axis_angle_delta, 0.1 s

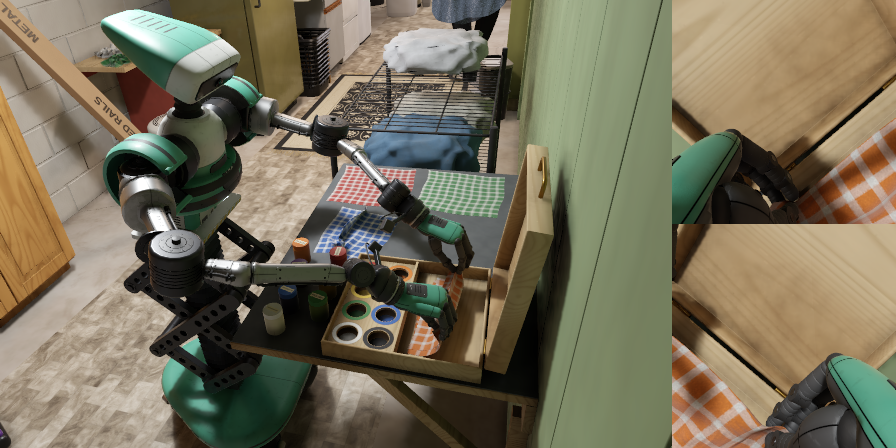R 709 -264 78, 30 9 -95, 94 15 31, 0, tips 15 37 126, 21 50 126, 4 50 127, -13 47 122, -27 49 109. L 718 -71 77, 30 -8 -95, -93 18 -31, 0, tips 14 -42 122, 21 -57 125, 5 -58 125, -12 -53 122, -27 -55 109. Base. Camera 777 -1036 837, -28 79 -55, 96 28 -8

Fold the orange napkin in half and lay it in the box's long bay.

right position: 1.0 0.0 -0.9; rotation: -0.04 -0.90 -0.44 0.1; thumb: 0.1 1.5 -0.5; index: -0.1 -0.8 -0.3; middle: 0.0 -0.5 -0.2; ring: 0.0 0.0 0.0; little: 0.0 0.0 0.0
left position: 1.0 0.0 -0.9; rotation: -0.22 -0.92 0.31 0.2; gripper: 0.0; thumb: 0.1 -0.4 -0.1; index: -0.1 0.2 -0.1; middle: 0.0 0.1 -0.1; ring: 0.0 0.0 0.0; little: 0.0 0.0 0.0
base: 0.0 0.0 0.0
